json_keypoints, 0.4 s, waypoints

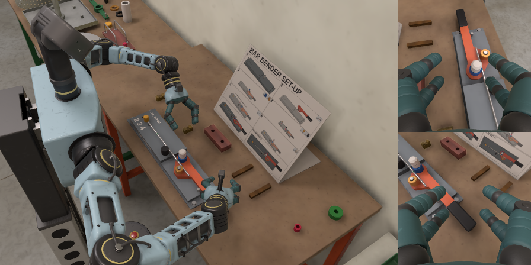R 407 -263 164, 43 70 -57, 85 -53 0, 47, tips 19 -32 131, 19 31 131, -19 30 131, -19 -31 131. L 399 36 164, 0 -80 -60, -100 0 0, 60, tips 19 38 131, 19 -38 131, -19 -38 131, -19 39 131. Base. Camera 84 -869 1145, 26 63 -73, 93 -38 0
{"right": {"points": [355.3, -347.5, 232.3, 378.4, -245.9, 164.1, 435.3, -281.1, 163.8], "thumb": [18.6, -31.7, 131.3], "index": [18.6, 31.3, 131.2], "middle": [-18.6, 30.2, 130.5], "ring": [-18.6, -30.6, 130.6]}, "left": {"points": [399.1, 131.8, 235.6, 358.8, 35.7, 164.0, 438.6, 35.4, 163.9], "thumb": [18.5, 38.1, 131.5], "index": [18.6, -37.9, 131.3], "middle": [-18.6, -38.1, 131.0], "ring": [-18.6, 38.9, 130.7]}, "base": [0.0, 0.0, 0.000]}

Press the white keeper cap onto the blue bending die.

{"right": {"points": [356.0, -347.0, 232.0, 379.2, -245.5, 163.6, 436.0, -280.5, 163.4], "thumb": [18.6, -31.5, 131.3], "index": [18.6, 31.6, 131.1], "middle": [-18.6, 30.1, 130.5], "ring": [-18.6, -30.5, 130.6]}, "left": {"points": [423.8, 182.1, 247.7, 383.3, 86.2, 175.8, 463.6, 85.7, 176.1], "thumb": [18.5, 38.3, 131.5], "index": [18.6, -38.0, 131.2], "middle": [-18.6, -38.9, 131.1], "ring": [-18.6, 39.0, 130.6]}, "base": [-0.1, -0.2, 0.000]}
